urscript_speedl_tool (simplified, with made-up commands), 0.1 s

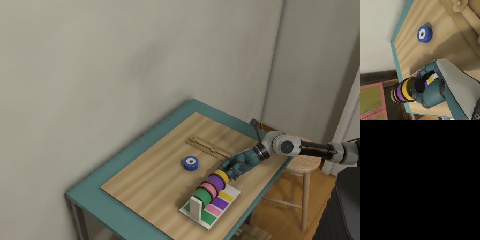R 167 928 874, -62 -1 -79, -57 69 44, 24, tips 14 27 124, 24 66 125, 6 66 124, -10 40 62, -21 40 56. Base. Camera 1021, 1 62 78, 100 -2 0

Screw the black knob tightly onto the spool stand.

speedl(in_tool([0.001, 0.004, 0.002, 0.00, 0.02, 1.35]), a=5)
rq_move(233)
set_thumb([-0.003, -0.013, 0.012])
set_index([0.000, 0.000, 0.000])
set_middle([-0.003, 0.009, 0.009])
set_ring([0.000, -0.001, -0.017])
set_little([0.000, 0.000, 0.000])
set_base([0.000, 0.000, 0.00])
